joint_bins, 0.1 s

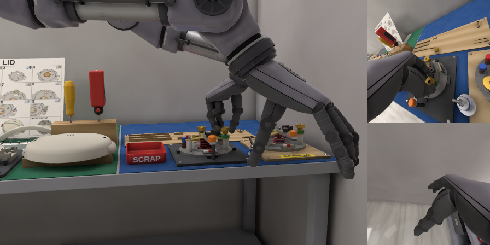R joints 28 -15 58 161 50 -170, 623 -8 113, 0 0 -100, 100 0 0, 96, tips 15 -12 123, 26 105 124, 5 106 125, -16 106 122, -40 102 103. L joints 31 11 41 -11 -103 147, 433 451 69, 1 0 -100, 90 -44 0, 19, tips 16 -29 124, 22 -63 125, 5 -63 125, -12 -43 56, -28 -40 51. Torso joints 756. Base. Camera 626 -523 253, -30 94 -17, 95 30 -1

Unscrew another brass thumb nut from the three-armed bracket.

129 128 127 128 128 128 255 128 128 128 128 128 128 128 128 128 128 128 128 128 128 128 130 128 126 129 128 132 11 128 128 128 128 128 128 128 128 128 128 128 128 128 128 128 128 128 128 128
